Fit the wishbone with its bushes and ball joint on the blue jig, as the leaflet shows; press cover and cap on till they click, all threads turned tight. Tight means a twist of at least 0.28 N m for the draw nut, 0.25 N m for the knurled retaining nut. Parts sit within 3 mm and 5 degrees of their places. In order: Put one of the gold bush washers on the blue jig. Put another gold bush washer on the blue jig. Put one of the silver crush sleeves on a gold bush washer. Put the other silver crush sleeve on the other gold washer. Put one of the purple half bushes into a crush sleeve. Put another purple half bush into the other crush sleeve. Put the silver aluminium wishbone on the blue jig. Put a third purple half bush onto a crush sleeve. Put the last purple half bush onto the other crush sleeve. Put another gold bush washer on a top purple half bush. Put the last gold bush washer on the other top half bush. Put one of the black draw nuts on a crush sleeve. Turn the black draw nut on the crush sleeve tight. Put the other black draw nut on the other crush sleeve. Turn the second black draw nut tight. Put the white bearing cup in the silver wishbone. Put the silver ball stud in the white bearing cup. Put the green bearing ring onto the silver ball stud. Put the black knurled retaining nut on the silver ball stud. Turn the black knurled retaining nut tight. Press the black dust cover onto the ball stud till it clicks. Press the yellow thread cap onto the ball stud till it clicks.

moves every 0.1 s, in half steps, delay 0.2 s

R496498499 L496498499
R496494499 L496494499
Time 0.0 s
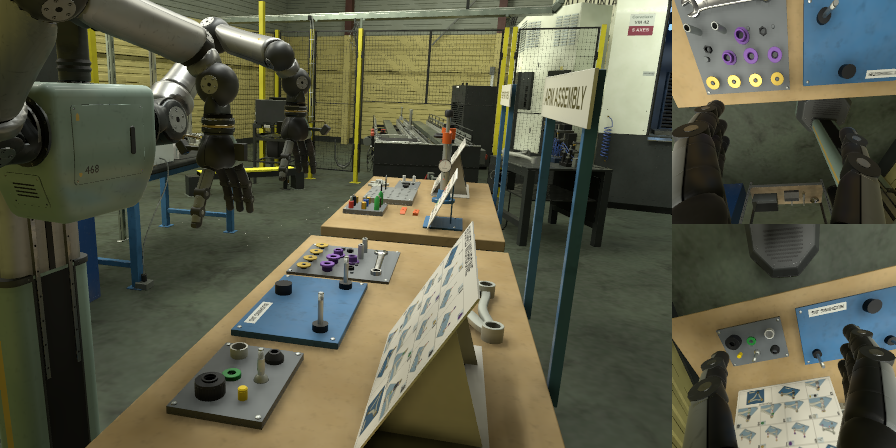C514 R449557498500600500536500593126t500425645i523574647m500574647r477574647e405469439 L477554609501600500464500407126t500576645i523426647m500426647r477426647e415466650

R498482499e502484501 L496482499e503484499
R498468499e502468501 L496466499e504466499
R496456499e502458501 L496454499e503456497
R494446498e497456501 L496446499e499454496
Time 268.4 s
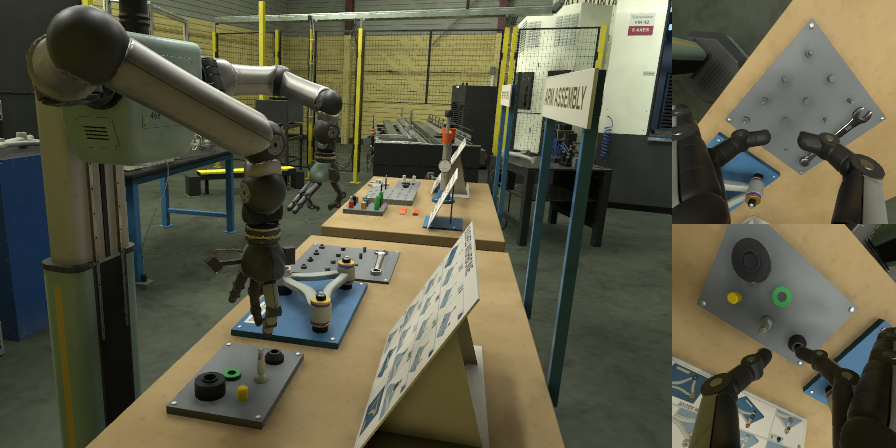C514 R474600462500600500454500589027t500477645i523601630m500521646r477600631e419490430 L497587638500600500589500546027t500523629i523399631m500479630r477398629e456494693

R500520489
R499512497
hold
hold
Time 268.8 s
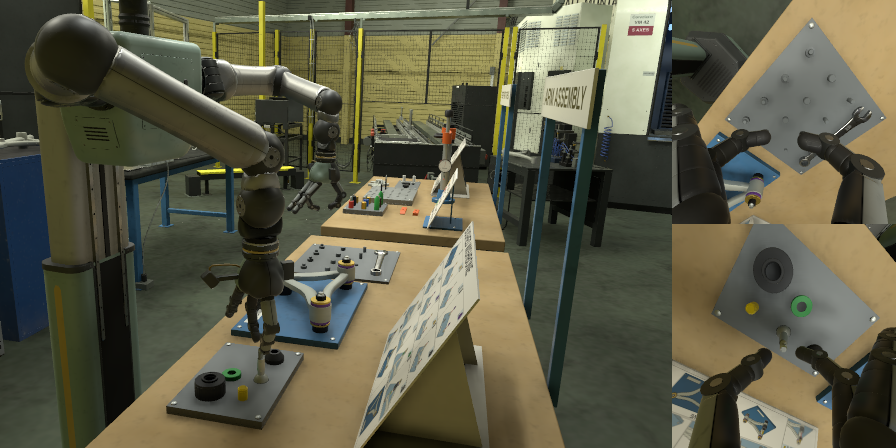C514 R474604458500600500454500589027t500477645i523601630m500521646r477600631e418492430 L498587638500600500589500546027t500523629i523399631m500479630r477398629e456495694

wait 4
R497500501
hold
R497498501
hold
hold
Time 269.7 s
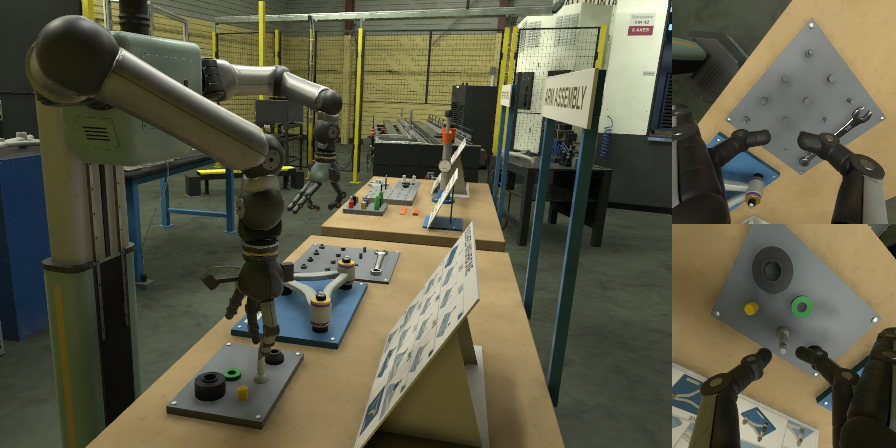C514 R474604458500600500454500589027t500477645i523601630m500521646r477600631e418492430 L497587638500600500589500546027t500523629i523399631m500479630r477398629e456495694

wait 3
R498514499e504520501
R500528500e504534499
R499532497
R499526497
R498524499
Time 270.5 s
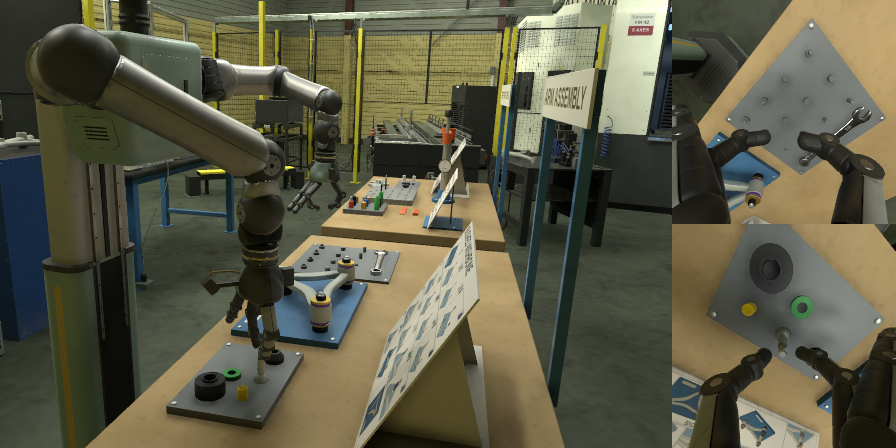C514 R474608458500600500454500589027t500477645i523601630m500521646r477600631e418497430 L497587638500600500589500546027t500523629i523399631m500479630r477398629e456495693

R497522501
hold
R498502499
hold
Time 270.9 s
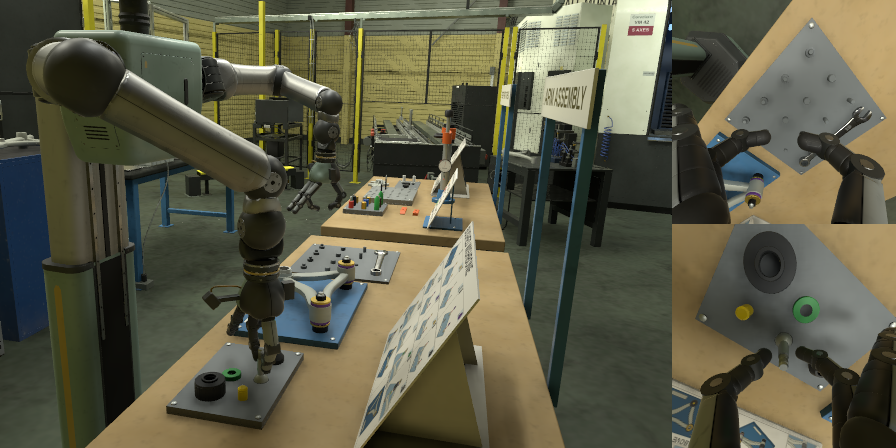C514 R474613458500600500454500589027t500477645i523601630m500521646r477600631e419500430 L497587638500600500589500546027t500523629i523399631m500479630r477398629e456495693

Rt500503500m500497500r500502498
Rt500505500m500495500
hold
Rt500505500m500495500
Rt500505500m500495500
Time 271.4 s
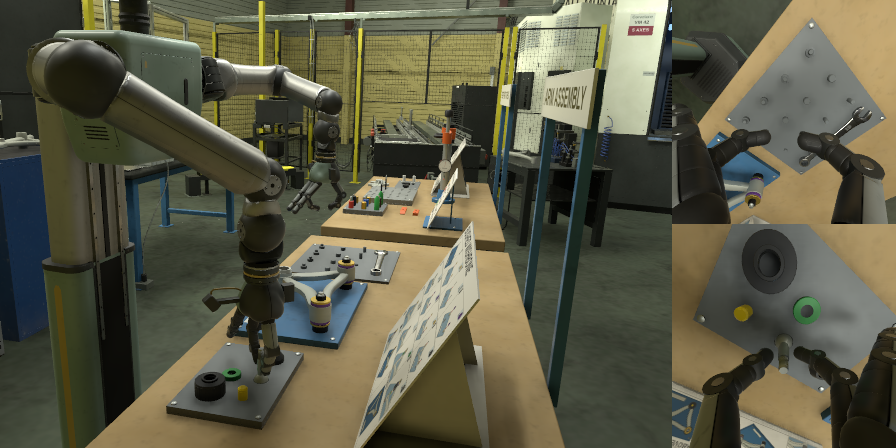C514 R474613458500600500454500589020t500480645i523601630m500517646r477600632e419499430 L497587638500600500589500546027t500523629i523399631m500479630r477398629e456495693

Rt500505500m500495500
Rt500505500m500495500
Rt500505500m500498500
Rt500505498i500500499m500492497r500502498
Rt500510495i500497502m500483492r500499501
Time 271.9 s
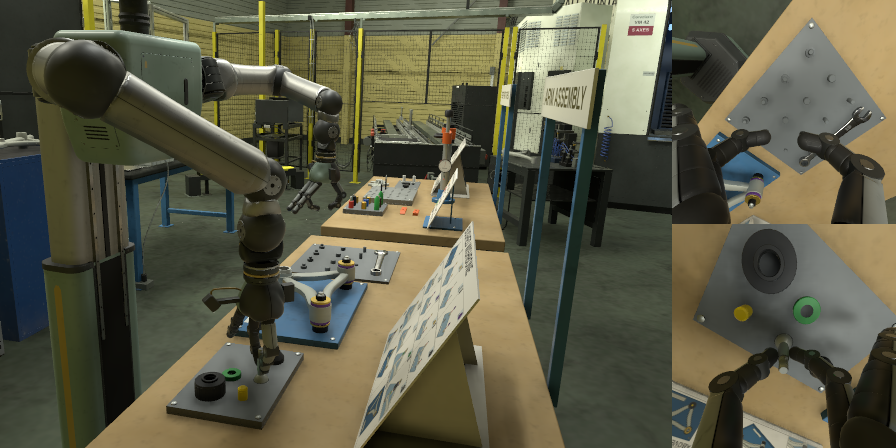C514 R474613458500600500454500589010t500485645i523601630m500513647r477600632e419499430 L497587638500600500589500546027t500523629i523399631m500479630r477398629e456495693

Rt500514493i500494505m500476487r500496503
Ri500494504r500494505
Rt500515493i500496503m500476488r500494505
Ri500497502r500493505
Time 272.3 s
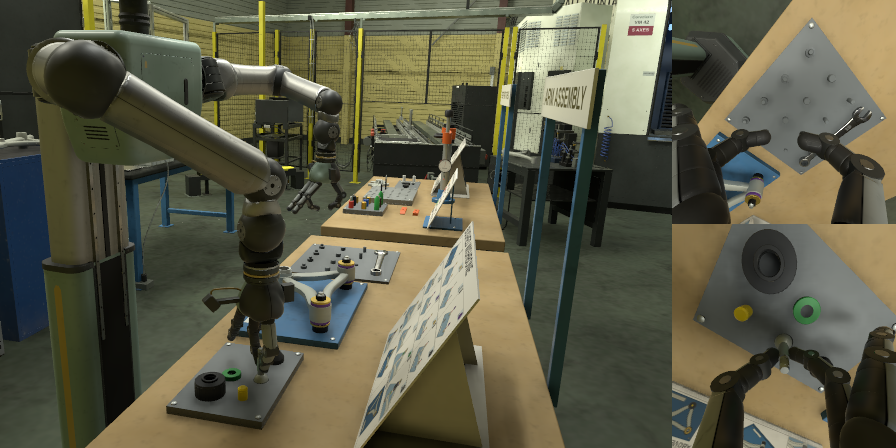C514 R474613458500600500454500589007t500487644i523594636m500511646r477596635e419500430 L498587638500600500589500546027t500523629i523399631m500479630r477398629e456495693

Rr500495503
hold
Ri500501499r500501499
R498486499
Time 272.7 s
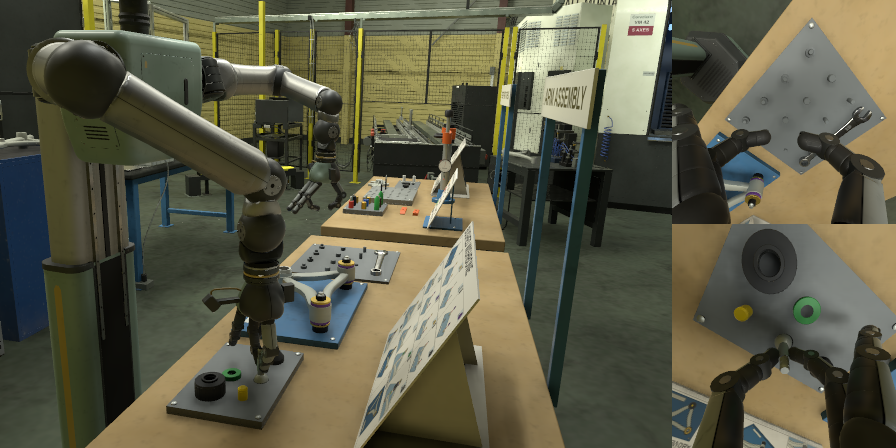C514 R474613458500600500454500589007t500487644i523588641m500511646r477587641e419500430 L497587638500600500589500546027t500523629i523399631m500479630r477398629e456495693

R498464499
R497448508
R497442520
R498450542
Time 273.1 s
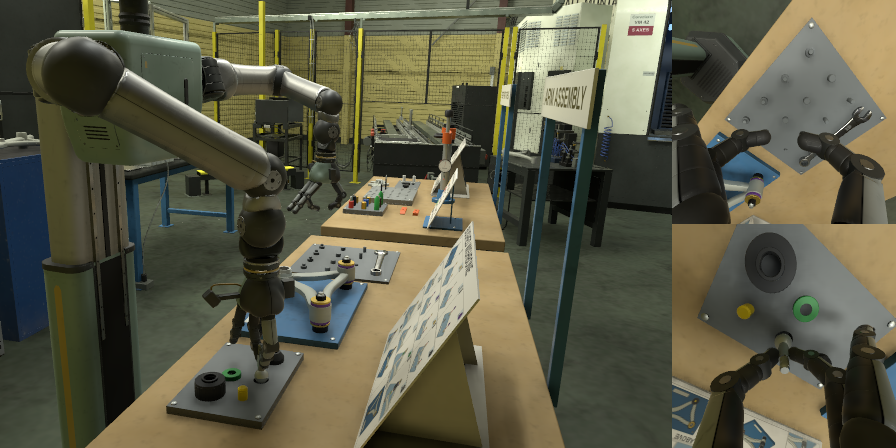C514 R474608458500600500454500589007t500487644i523585643m500511646r477584643e418497430 L498587638500600500589500546027t500523629i523399631m500479630r477398629e456495693

R499466568
R498478589e544488526
R499484597e552494534
R497486601e556496539
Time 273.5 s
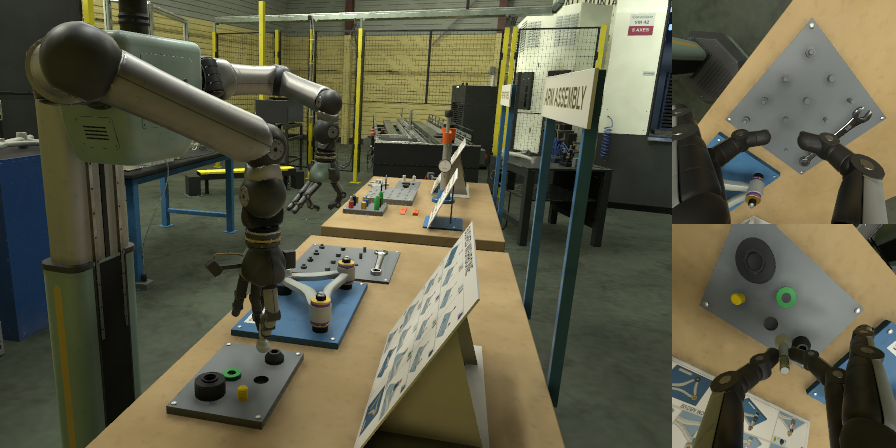C514 R474600469500600500454500589007t500487644i523584643m500511646r477584643e422493432 L497587638500600500589500546027t500523629i523399631m500479630r477398629e456495693

R497486601
R498484599
R495488600502498501500
R497486601
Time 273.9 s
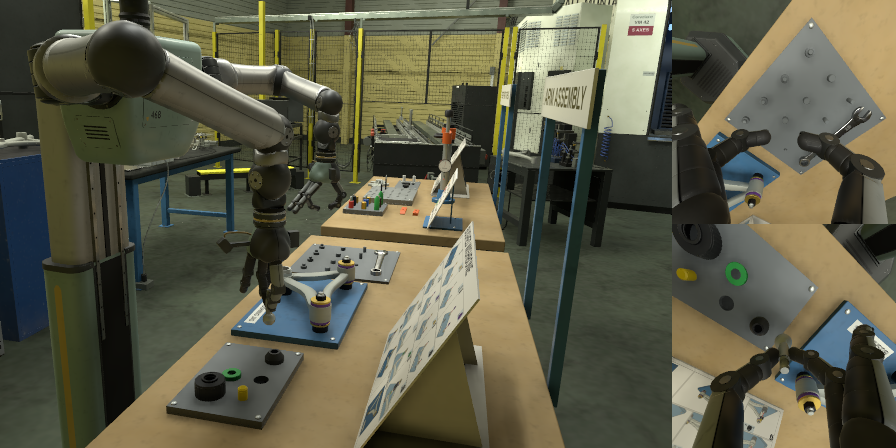C514 R475597491500600499454501589007t500487644i523584643m500511646r477584643e435493442 L498587638500600500589500546027t500523629i523399631m500479630r477398629e456494693

R497486601e557498565
R497486601e556494574
R498486599
R498484599e548488584
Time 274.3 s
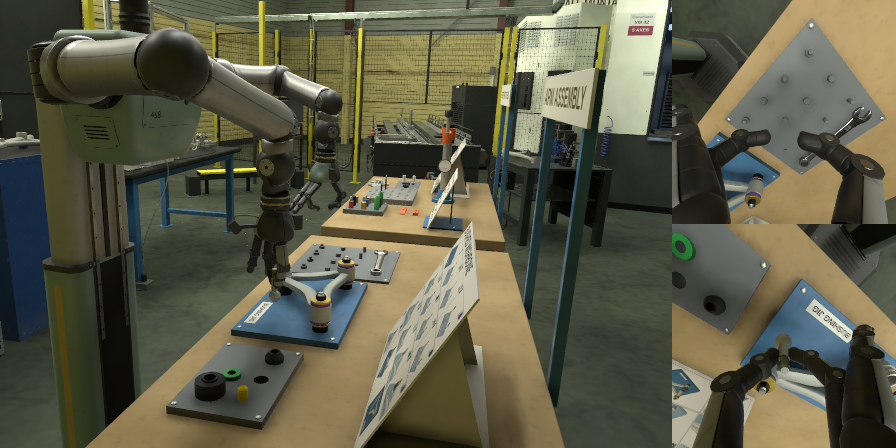C514 R474594513500600500453500589007t500487644i523584643m500511646r477584643e447493456 L498587638500600500589500546027t500523629i523399631m500479630r477398629e456495693

R496486599e544476589
R498486599e539482591
R498486599e533490591
R497486597e526478597
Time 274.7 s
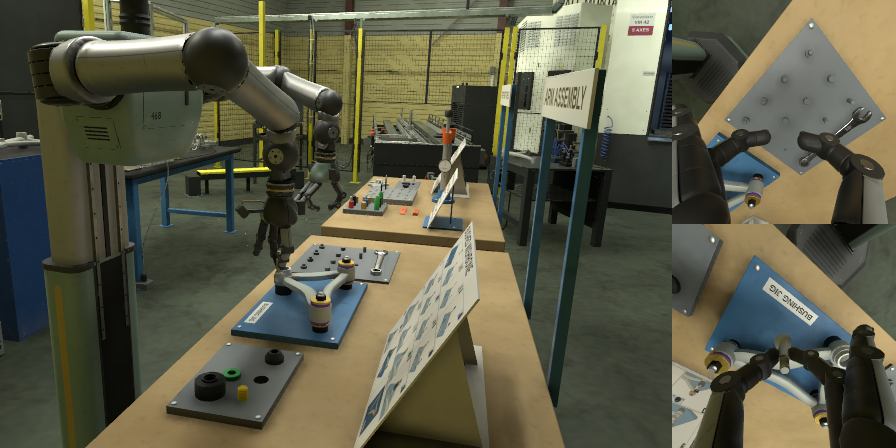C514 R475591536500600500453500588007t500487644i523584643m500511646r477584643e457489474 L498587638500600500589500546027t500523629i523399631m500479630r477398629e456495693

R496486586e518476590
R497492567
R497504544
R498512523
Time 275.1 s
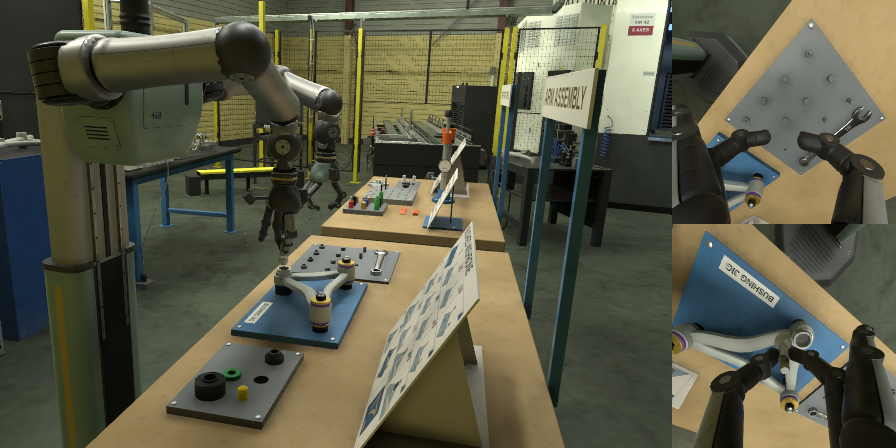C514 R475589556500600500453500588007t500487644i523584643m500511646r477584643e461486492 L498587638500600500589500546027t500523629i523399631m500479630r477398629e456494693

R497516508
R497514501
R498508499
hold
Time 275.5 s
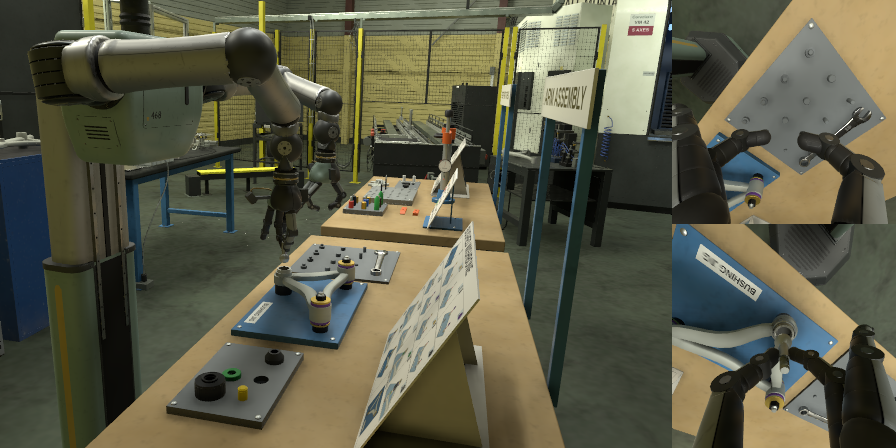C514 R475592561500600500453500589007t500487644i523584643m500511646r477584643e462488496 L498587638500600500589500546027t500523629i523399631m500479630r477398629e456494693

hold
R496498499
hold
hold
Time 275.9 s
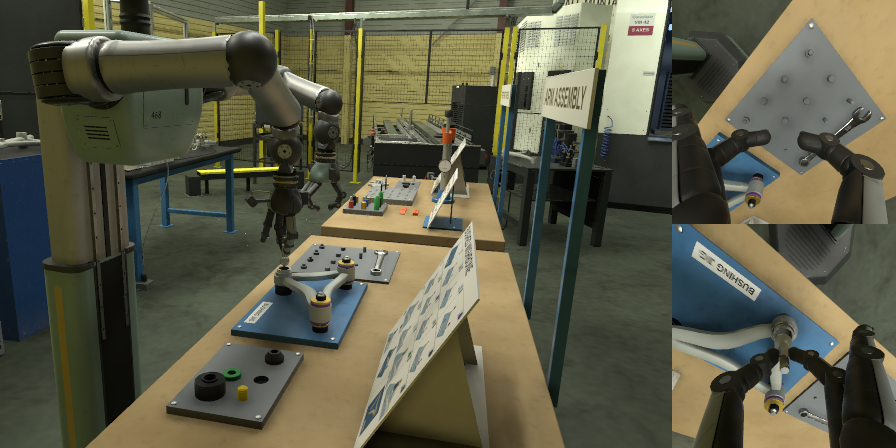C514 R475593561500600500453500588007t500487644i523584643m500511646r477584643e462489496 L498587638500600500589500546027t500523629i523399631m500479630r477398629e456495693

hold
hold
hold
hold
R497498497
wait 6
R496504499502500501500
R496510501506500502500
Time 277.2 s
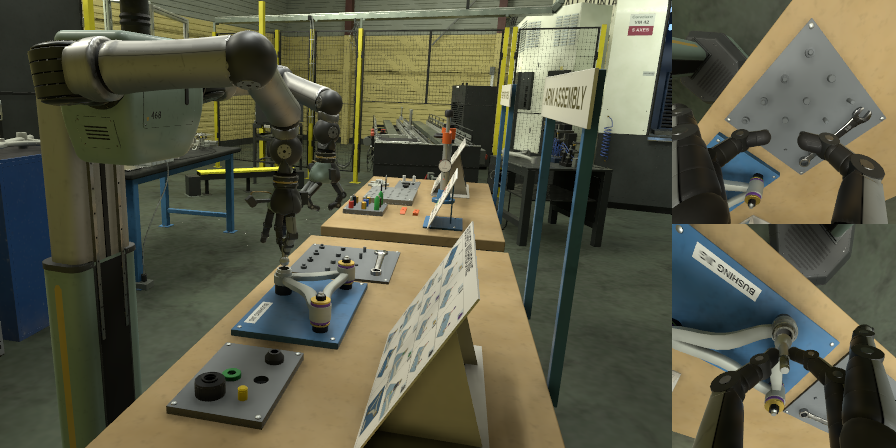C514 R475593561500600500453500588007t500487644i523584643m500511646r477584643e462489496 L498587638500600500589500546027t500523629i523399631m500479630r477398629e456494693

R496508499
hold
hold
hold
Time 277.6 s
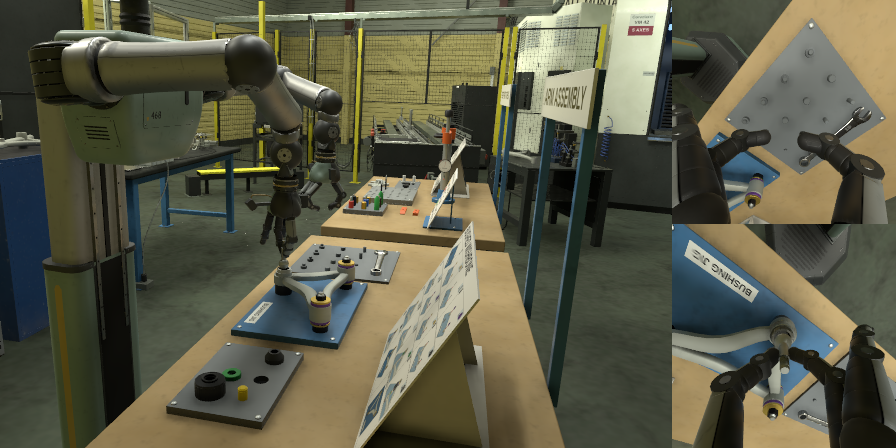C514 R475595561499600503453497588007t500487644i523584643m500511646r477584643e462490494 L498587638500600500589500546027t500523629i523399631m500479630r477398629e456494693

hold
R498502499
R498508499
R496508499
R496508499
R496508499
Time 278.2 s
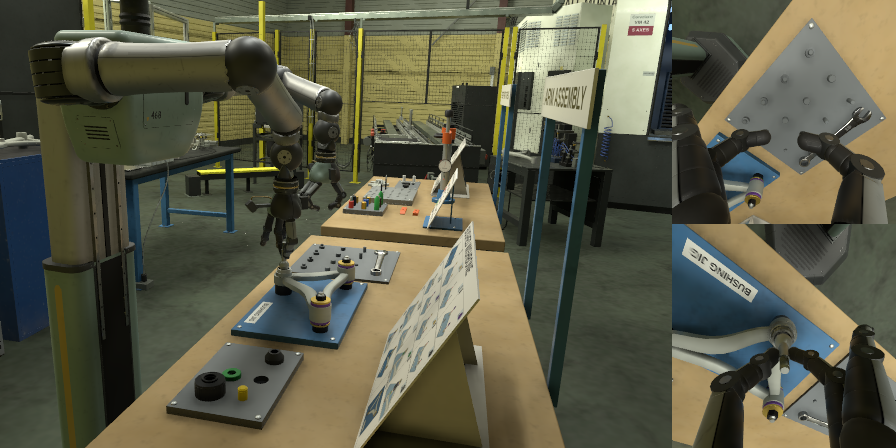C514 R475596561499600503453497588007t500487644i523584643m500511646r477584643e462491494 L498587638500600500589500546027t500523629i523399631m500479630r477398629e456495693

R496508499
R497508497
hold
R498500499
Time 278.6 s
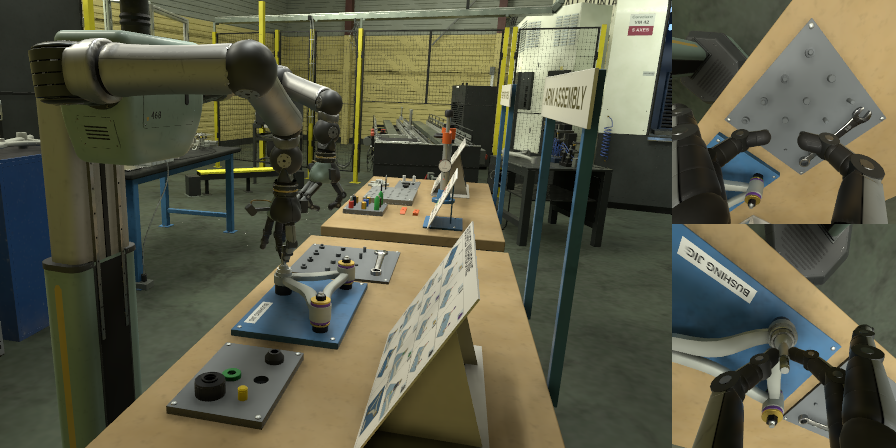C514 R475598561499600503453497588007t500487644i523584643m500511646r477584643e462493495 L498587638500600500589500546027t500523629i523399631m500479630r477398629e456494693

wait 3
Rt500507497i500502499m500488495r500502499
Rt500499500i500501500m500499500r500501500
Rm500501500
hold
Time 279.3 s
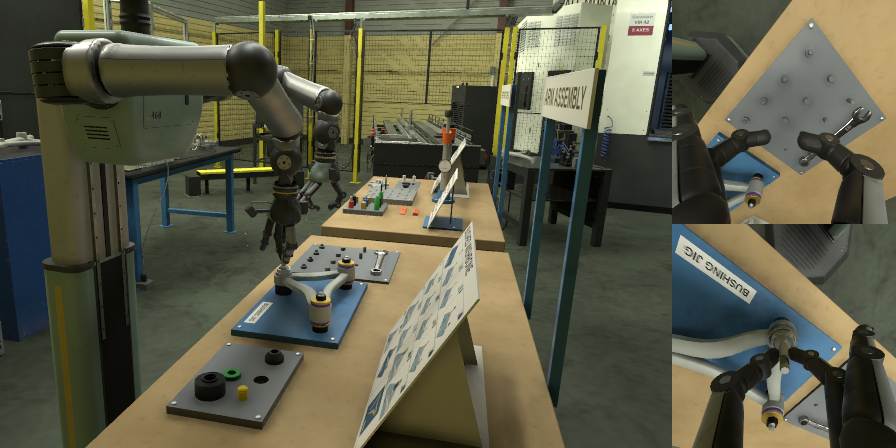C514 R475599561499600503453497588008t500486644i523584643m500512646r477584643e462493495 L498587638500600500589500546027t500523629i523399631m500479630r477398629e456494693

Rt500500499i500499500m500500499r500499500
Rt500499500i500501500m500501500r500501500
Rt500496500i500502499m500504500r500502499
Rt500495500i500501500r500501500
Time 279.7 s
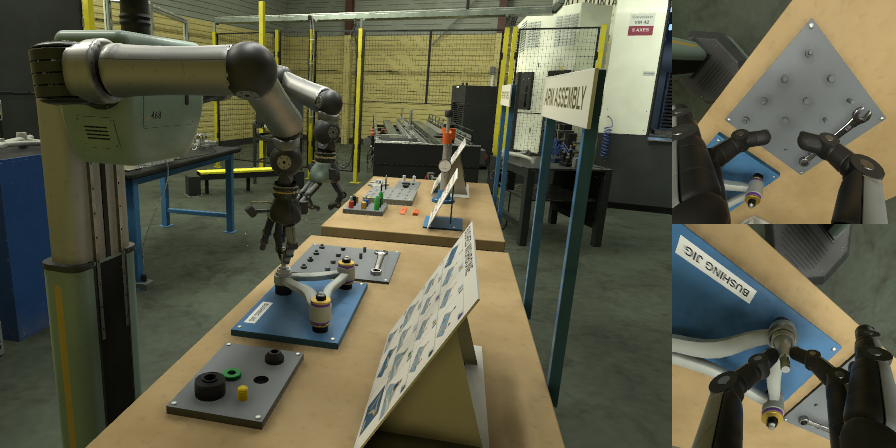C514 R475599561499600503453497588011t500485644i523584643m500514646r477584643e462493495 L498587638500600500589500546027t500523629i523399631m500479630r477398629e456494693

Rt500497500i500502499r500502499
Ri500507495r500507495
R497488497
R497466497i500511491r500511492
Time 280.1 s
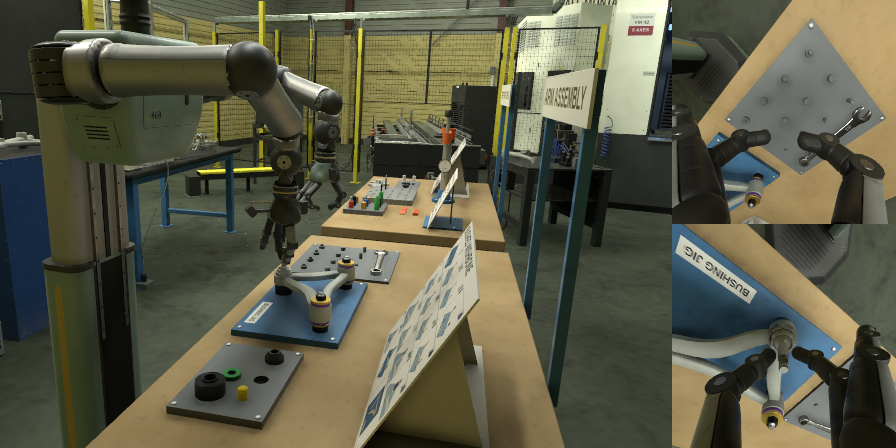C514 R475599561499600503453497588019t500481644i523587642m500517647r477587642e462493495 L498587638500600500589500546027t500523629i523399631m500479630r477398629e456494693

R498450499i500509493
R498448499i500508494r500507494
R498460499t500499500r500504496
R496480499r500504497
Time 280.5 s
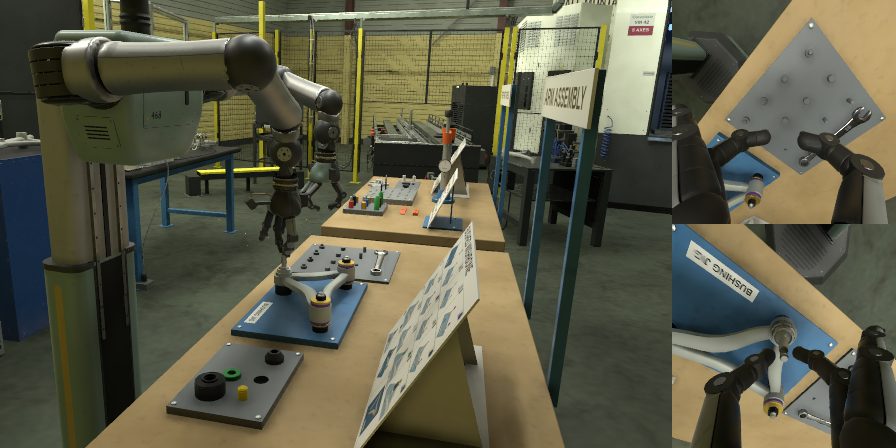C514 R475591561499600503453497588019t500481645i523593637m500518647r477596635e462488493 L498587638500600500589500546027t500523629i523399631m500479630r477398629e456494693

Ri500504496r500504497
Ri500504496
Rr500504497
Rt500497502m500503501
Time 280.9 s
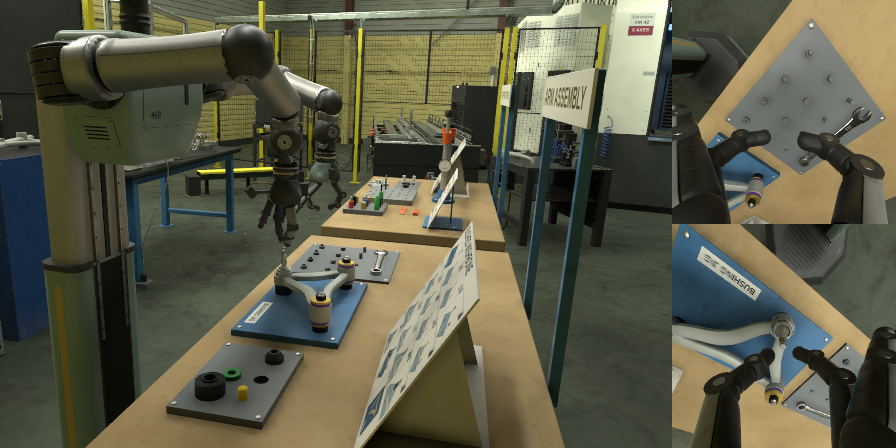C514 R475587561499600503453497588020t500480645i523598634m500518647r477598633e462486493 L498587638500600500589500546027t500523629i523399631m500479630r477398629e456494693

Rt500484505m500517504r500503498
Rt500466505i500504497m500536504r500503497
Rt500453501m500548500
Rt500457496m500540496
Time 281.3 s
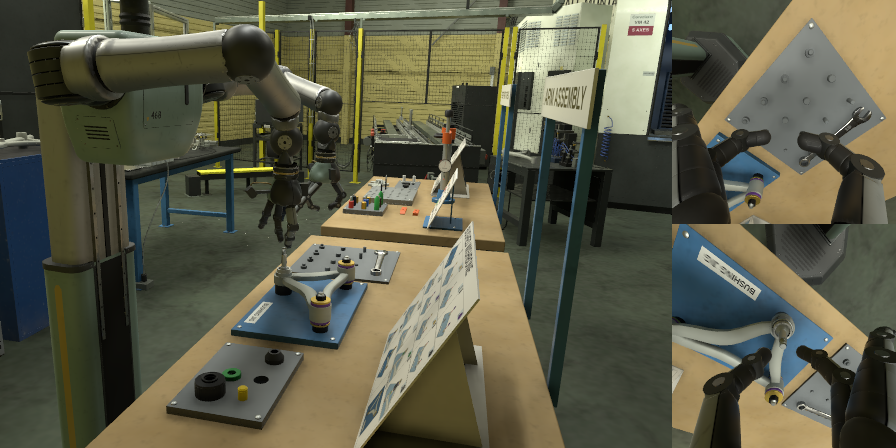C514 R475587561499600503453497588049t500467649i523597634m500534651r477601631e462486493 L498587638500600500589500546027t500523629i523399631m500479630r477398629e456494693

Rt500472494i500504496
hold
Ri500504497
Ri500502498
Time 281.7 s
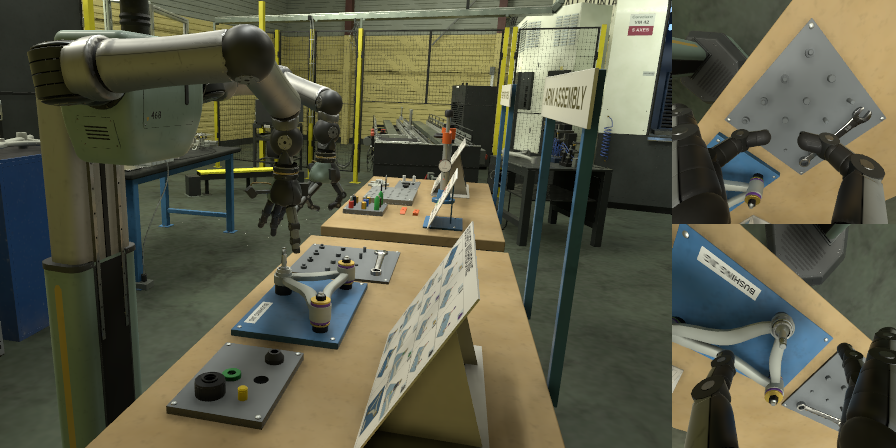C514 R475587561499600503453497588126t500427646i523599632m500572647r477602629e462486493 L498587638500600500589500546027t500523629i523399631m500479630r477398629e456494693

R497488497t500501499i500503497m500497499
R498468495t500505500m500494500
R495460483t500509500m500491500e493470485
R493470466500498500500t500510500m500490500e490474469
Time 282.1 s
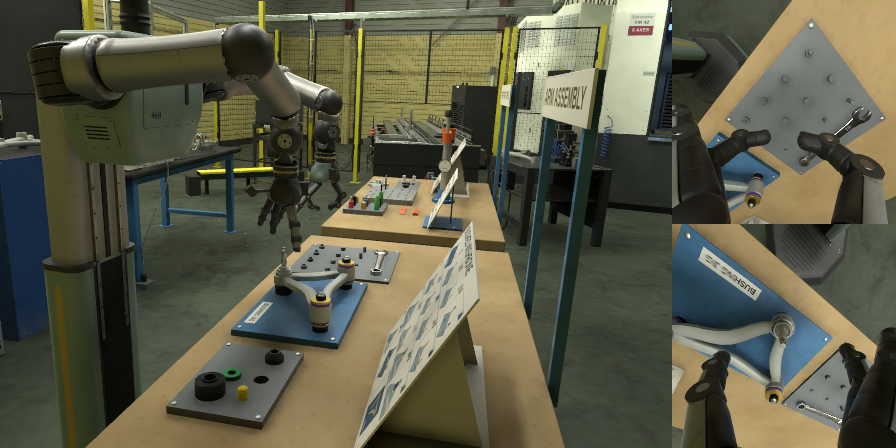C514 R475584560499600503453497588124t500428645i523602630m500570647r477602629e461485492 L498587638500600500589500546027t500523629i523399631m500479630r477398629e456494693

R490492441500494500500t500510499m500490499e487488453
R487514419500492500500t500508499m500490499
R487528408500492500500t500506500m500490500
R486534403500492500500t500506500m500489500
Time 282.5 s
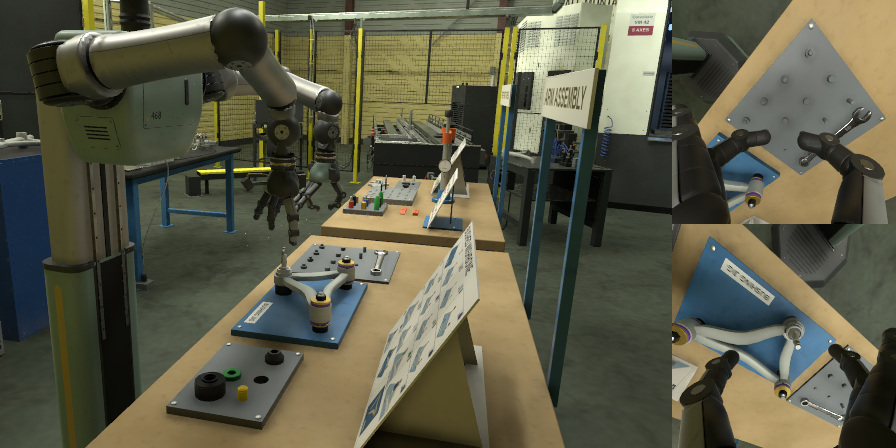C514 R473582549499600503450497587100t500440645i523602629m500557646r477602629e458481481 L497587638500600500589500546027t500523629i523399631m500479630r477398629e456495693

R485534401498492499500t500507500m500489498
R483534400498492499500t500508500m500488494
R482532402500492500500t500509499m500489489e461508431
R483532400500492500500t500509499m500489486
